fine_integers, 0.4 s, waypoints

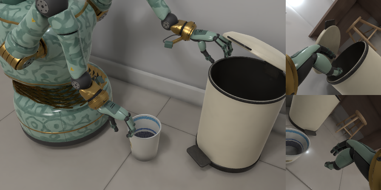R 389 -145 240, 9 0 -100, 99 7 9, 33, tips 13 17 105, 18 62 105, 3 63 105. L 571 164 386, 62 0 -78, -78 -1 -62, 41, tips 13 -14 104, 18 -64 105, 3 -70 105. Camera 710 -597 839, -37 67 -64, 88 48 0
38898,-14509,23957,21009,22474,1005,3324,1297,1667,10473,1777,6227,10500,345,6275,10501,57144,16371,38592,-18466,18275,-6405,4114,1300,-1363,10426,1751,-6427,10500,339,-7046,10503

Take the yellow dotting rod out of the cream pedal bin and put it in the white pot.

43409,-11210,26943,18915,22707,2667,3358,1311,1639,10475,1772,6240,10540,349,6283,10497,59880,20291,45343,-19298,17706,-5855,3898,1302,-1297,10409,1749,-6595,10498,369,-6437,10507
